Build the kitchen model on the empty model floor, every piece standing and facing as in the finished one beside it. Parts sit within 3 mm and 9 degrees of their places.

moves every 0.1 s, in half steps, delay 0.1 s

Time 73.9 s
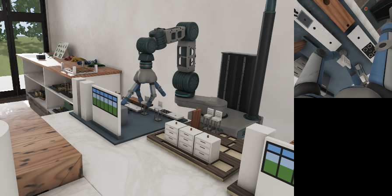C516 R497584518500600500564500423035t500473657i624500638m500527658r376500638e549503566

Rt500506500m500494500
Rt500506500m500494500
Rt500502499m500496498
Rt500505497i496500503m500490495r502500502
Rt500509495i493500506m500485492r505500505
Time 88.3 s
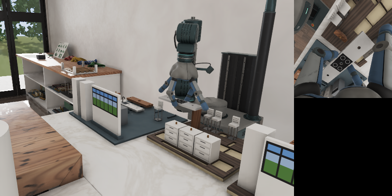C516 R533569472498600503420500440042t500469657i622500640m500530657r377500639e548503540

R509510394
R512508393
R511508398
R512508403
R512510418
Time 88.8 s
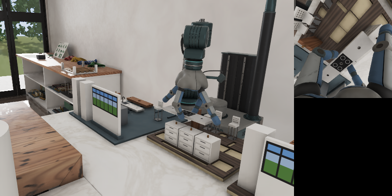C516 R535572442498600503420500440042t500469657i622500640m500530657r377500639e549508513

R510512434
R506514457
R502514477
R500510490
hold
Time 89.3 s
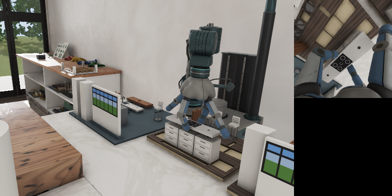C516 R537575429498600503420500440042t500469657i622500640m500530657r377500639e552512497

hold
hold
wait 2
R500500500499498502500
R500502500
R500506500500498503500
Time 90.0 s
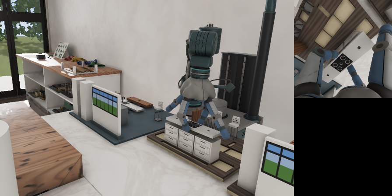C516 R537575428497600502420499440042t500469657i622500640m500530657r377500639e552512497

R500510500
R502512501
R500512503
R499510502
hold
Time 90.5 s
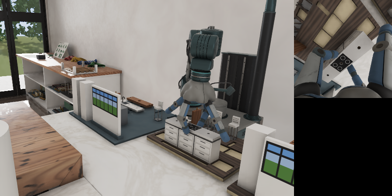C516 R537578429496600502421498439042t500469657i622500640m500530657r377500639e552512497

R500502500
hold
hold
Rt500514495i503500497m500477489r497500497
Rt500505498i501500499m500492497r499500499
Rt500499500i499500500m500501500r501500500
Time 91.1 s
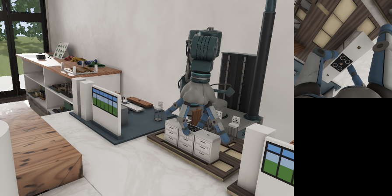C516 R537579428496600502421498439042t500469657i623500639m500530657r376500638e552513497

Rt500497500m500503500
Rt500495500i499500501m500505500r501500501
Rt500493500m500507500
Rt500496500i501500499m500505500
Ri502500498r499500499
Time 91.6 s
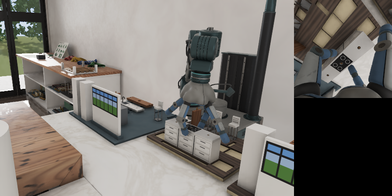C516 R537579428496600502421498439053t500464657i622500640m500536658r377500639e552513497

hold
R500494500
R500484500
R500476500
R500472500
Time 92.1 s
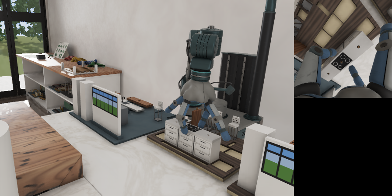C516 R537577428496600502421498439058t500462657i624500638m500538658r376500638e552512497

R500478500
R500488500
R500496500
hold
R502500501
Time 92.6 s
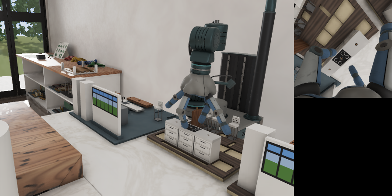C516 R537572428496600502421498438058t500462657i624500638m500538658r376500638e556510495

hold
hold
R491488509t500505501m500493500
R479474519498500499500t500511501m500487500
R461462541498500496500t500512500m500487500
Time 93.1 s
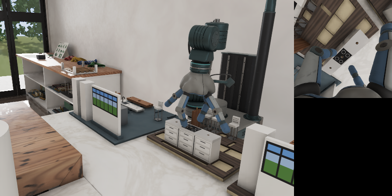C516 R536570429496600502421498439052t500464658i624500638m500536658r376500638e557510495

R445458557496500492500t500513500m500487500e469486547
R450464550t500504498i500500501m500495498r500500501e476488544
R463478535t500507497i496500504m500490496r504500504e499486529
R478486521t500502499i501500500m500497499r499500500e524486514
R478488521t500505499i498500501m500493498r501500501e535488505
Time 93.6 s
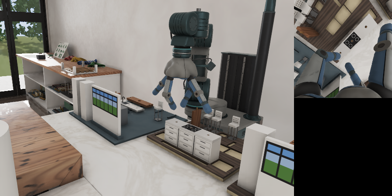C516 R525562440500600500421500438023t500479656i622500640m500520656r378500640e554506504

R478486528500500500500t500507498i497500503m500490496r503500503e531492505
R473484532t500500502i501500499m500501502r499500499e510496510
R452474547500498500500t500499501i502500499m500501501
R429464565t500495502i503500497m500507503r497500497
R416462573t500499501m500504502
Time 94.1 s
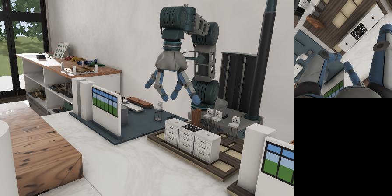C516 R516556449500600500422500437016t500481657i623500639m500516656r377500639e558504506

R413466571t500499501
R409478563500498500500
R402488556
R394494543502498501500
R389498529
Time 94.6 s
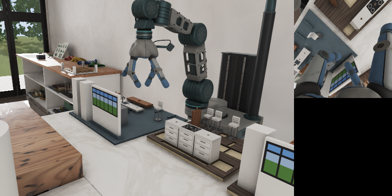C516 R495550465500600499423500437021t500480658i624500638m500520658r376500638e546505511

R388502514499498502500
R393502503497498505500
R407506496494500508500
R426510494493500510500
R449512496
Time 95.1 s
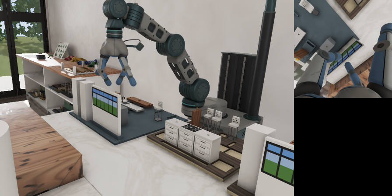C516 R465550469497600497423496436021t500480658i624500638m500520658r376500638e522517506

R469514495498500503500
R486510495
R497504498
hold
hold
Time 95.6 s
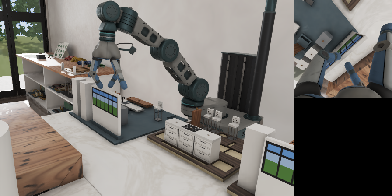C516 R459553468495600495424493436021t500480658i624500638m500520658r376500638e516522504

R498508499
R500516500499500502500
R500526500
R502528501
R500524500
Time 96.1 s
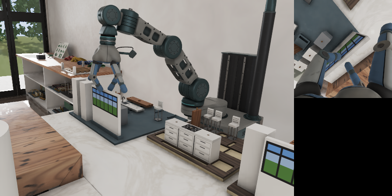C516 R459556468494600495424492436021t500480658i624500638m500520658r376500638e519519506

R500518500
hold
hold
hold
R500500500t500505500m500495500
hold
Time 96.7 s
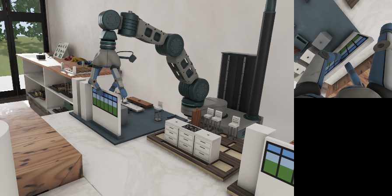C516 R459560468494600495424492436021t500480658i624500638m500520658r376500638e521517507

Rt500506500m500495500
Rt500506500m500495500
Rt500506500m500495500
Rt500501499m500498499
Rt500510494i498500501m500483490r502500501
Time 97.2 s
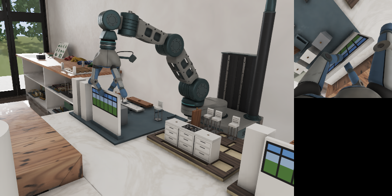C516 R459560468494600495424492436010t500487658i624500638m500515658r376500638e522517507

Rt500519487i495500504m500469478r505500504
Rt500526481i493500506m500462469r507500506
Rt500525483i493500505m500463471r507500505
Ri493500505m500463471r507500505
Ri493500505r507500505
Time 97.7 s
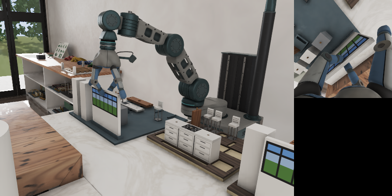C516 R459560468494600495424492436005t500489656i618500643m500513657r382500643e522517507

Ri493500505r507500505
Ri493500505r507500505
Ri493500504r507500505
Ri493500504r507500505
Rt500523486i507500495r493500495
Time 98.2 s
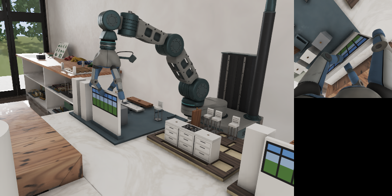C516 R459560468494600495424492436005t500489656i609500649m500513657r387500647e522517507

Ri514500489r488500490
Ri514500489r488500490
Ri513500489r491500492
Ri507500494
Rr499500499
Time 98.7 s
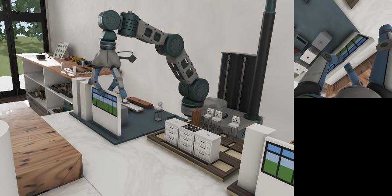C516 R459560468494600495424492436005t500488657i622500639m500513657r376500638e522517507

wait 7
R500496500
hold
hold
hold
R502486501
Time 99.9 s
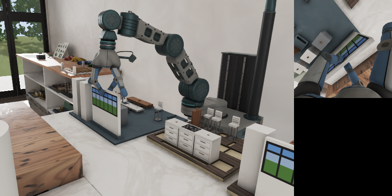C516 R459560468494600495424492436005t500488657i626500636m500513657r375500637e521517507

R503474500
R512466494500500503500
R526466484499500504500
R555468468494500508500
R577474457491500509500
